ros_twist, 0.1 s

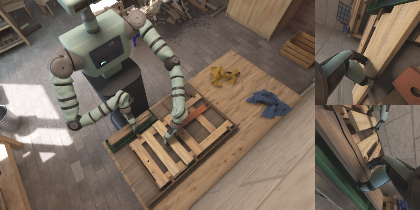R 356 -130 86, -1 -34 -94, 100 -2 0, 49, tips 13 9 105, 20 70 105, 6 70 105. L 590 2 81, 34 -1 -94, 2 100 0, 49, tips 13 -8 105, 20 -70 105, 6 -69 106. Base. Camera 823 -211 1085, -41 27 -87, 64 76 -7

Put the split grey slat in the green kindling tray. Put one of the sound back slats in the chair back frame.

right_twist: {linear: {x: 0.003, y: -0.007, z: -0.037}, angular: {x: 0.00, y: 0.00, z: 0.00}}
right_gripper: {position: 0.034}
right_thumb: {thumb_x: 0.000, thumb_y: 0.000, thumb_z: 0.000}
right_index: {index_x: 0.000, index_y: 0.000, index_z: 0.000}
right_middle: {middle_x: 0.000, middle_y: 0.000, middle_z: 0.000}
left_twist: {linear: {x: 0.014, y: -0.003, z: -0.040}, angular: {x: 0.30, y: -0.10, z: -0.09}}
left_gripper: {position: 0.034}
left_thumb: {thumb_x: 0.000, thumb_y: 0.000, thumb_z: 0.000}
left_index: {index_x: 0.000, index_y: 0.000, index_z: 0.000}
left_middle: {middle_x: 0.000, middle_y: 0.000, middle_z: 0.000}
cmd_vel: {linear: {x: 0.000, y: 0.000}, angular: {z: 0.00}}
